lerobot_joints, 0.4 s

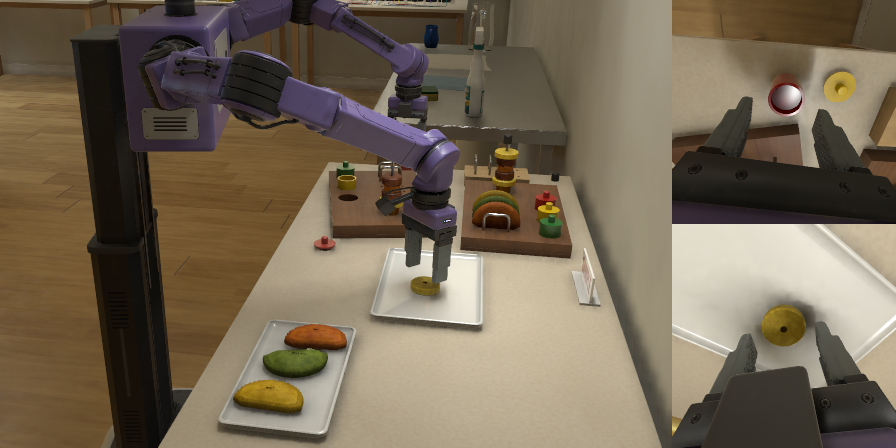R joints 108 57 48 89 -58 -75 15, 527 -375 51, 0 0 -100, 52 -85 0, 66. L joints 109 45 50 86 -52 -78 -53, 560 294 85, 0 0 -100, 95 -30 0, 66. Torso joints 813. Base. Camera 339 -1600 649, 2 92 -39, 100 -2 1
{"right_j1.pos": 108.0, "right_j2.pos": 57.4, "right_j3.pos": 47.7, "right_j4.pos": 89.1, "right_j5.pos": -57.7, "right_j6.pos": -75.1, "right_j7.pos": 15.2, "right_grip.pos": 70, "left_j1.pos": 109.4, "left_j2.pos": 45.2, "left_j3.pos": 49.8, "left_j4.pos": 86.2, "left_j5.pos": -51.6, "left_j6.pos": -77.6, "left_j7.pos": -52.8, "left_grip.pos": 70, "t1.pos": 812.8, "forward.pos": 0.0, "left.pos": 0.0, "turn_left.pos": 0.0}

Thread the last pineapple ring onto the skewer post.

{"right_j1.pos": 104.4, "right_j2.pos": 55.5, "right_j3.pos": 47.1, "right_j4.pos": 86.9, "right_j5.pos": -59.3, "right_j6.pos": -70.6, "right_j7.pos": 13.5, "right_grip.pos": 64, "left_j1.pos": 109.4, "left_j2.pos": 45.2, "left_j3.pos": 49.8, "left_j4.pos": 86.2, "left_j5.pos": -51.6, "left_j6.pos": -77.6, "left_j7.pos": -52.8, "left_grip.pos": 70, "t1.pos": 812.8, "forward.pos": 0.2, "left.pos": 0.0, "turn_left.pos": 0.0}
